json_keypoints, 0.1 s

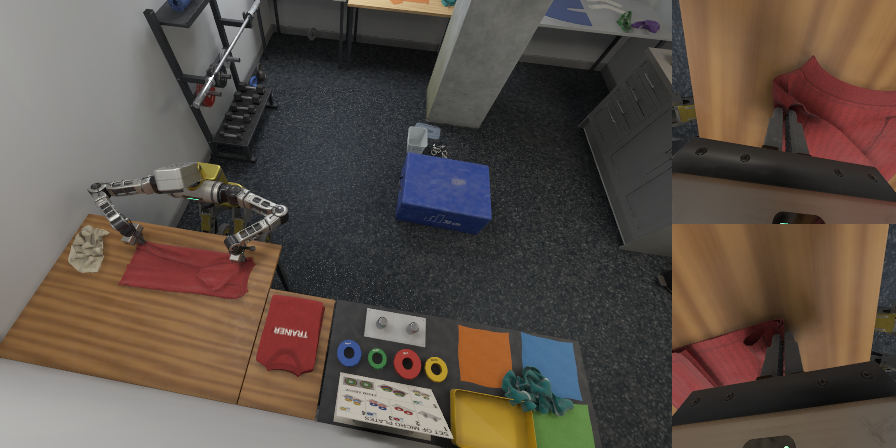R 352 -265 844, 0 -1 -100, -100 1 0, 4. L 354 326 845, -1 0 -100, 100 0 -1, 6. Base. Camera 880 902 2361, -48 -6 -87, -16 99 2
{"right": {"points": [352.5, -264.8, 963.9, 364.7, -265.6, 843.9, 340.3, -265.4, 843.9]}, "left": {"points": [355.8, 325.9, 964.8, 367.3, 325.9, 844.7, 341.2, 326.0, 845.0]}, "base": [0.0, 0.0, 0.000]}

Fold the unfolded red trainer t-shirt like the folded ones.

{"right": {"points": [331.8, -262.8, 963.9, 341.4, -263.5, 843.9, 321.4, -263.5, 843.9]}, "left": {"points": [336.6, 327.9, 964.8, 347.2, 327.9, 844.6, 321.9, 328.0, 845.0]}, "base": [-0.1, 0.0, 0.000]}
